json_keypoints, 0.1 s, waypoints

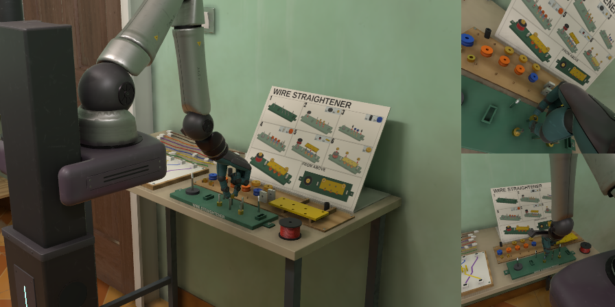R 448 22 42, 0 0 -100, 99 -17 0, 2, tips 15 34 124, 16 59 126, 6 44 69, -10 41 61, -22 41 55. Base. Camera -634 -1068 632, 67 68 -30, 71 -70 0
{"arm": {"points": [448.4, 21.7, 162.0, 437.2, 23.9, 42.0, 458.8, 20.2, 41.9], "thumb": [14.9, 34.4, 124.2], "index": [15.6, 58.6, 125.9], "middle": [6.3, 44.1, 68.5], "ring": [-9.7, 41.3, 60.6], "little": [-21.6, 40.6, 55.1]}, "base": [0.0, 0.0, 0.000]}

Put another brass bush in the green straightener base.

{"arm": {"points": [448.4, 21.5, 141.8, 438.2, 23.5, 21.9, 458.0, 20.2, 21.8], "thumb": [14.9, 38.6, 123.2], "index": [16.0, 53.8, 124.5], "middle": [6.2, 43.9, 69.0], "ring": [-9.8, 40.5, 61.1], "little": [-21.3, 40.6, 55.0]}, "base": [-0.8, 0.1, 0.000]}
